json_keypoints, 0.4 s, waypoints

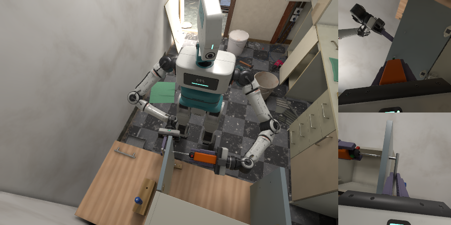R 568 -88 259, 95 14 27, 15 -99 0, 11. L 558 66 325, 11 -99 0, 86 10 -50, 42. Base. Camera 877 104 1187, -51 -23 -83, -32 94 -6
{"right": {"points": [453.8, -105.4, 227.3, 565.9, -72.8, 259.4, 570.5, -103.8, 259.5]}, "left": {"points": [544.2, 185.2, 325.2, 584.3, 68.9, 309.9, 531.1, 62.9, 340.9]}, "base": [0.0, 0.0, 0.000]}

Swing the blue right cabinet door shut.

{"right": {"points": [447.7, -92.5, 227.8, 558.7, -56.7, 257.6, 563.2, -76.3, 257.7]}, "left": {"points": [542.1, 167.0, 324.5, 575.5, 49.5, 312.8, 530.8, 45.6, 338.9]}}
